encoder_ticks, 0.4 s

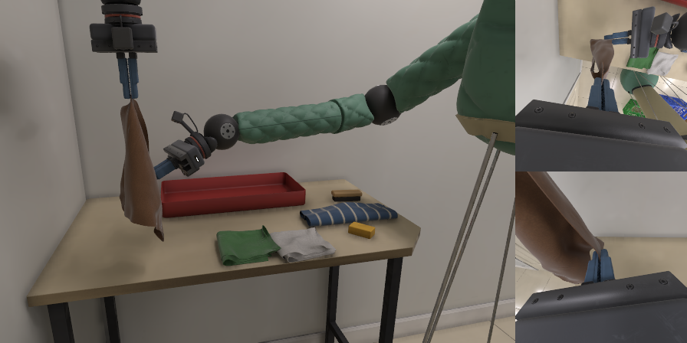R joints 56 8 -85 86 68 -23 -13, 695 384 177, 12 90 -42, 99 -14 0, 2. L joints 77 73 -78 119 86 -91 18, 644 424 372, 0 0 -100, -47 -88 0, 3. Torso joints 866. Base. Camera -55 697 417, 73 -62 -28, -65 -76 0
2680,2144,1086,3031,2816,1787,1900,2,2923,2882,1159,3407,3028,1013,2247,3,866,0,0,2048

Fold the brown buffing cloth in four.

2676,2149,1103,3084,2692,1672,2045,6,2918,2902,1163,3401,3029,1017,2221,5,866,0,0,2048
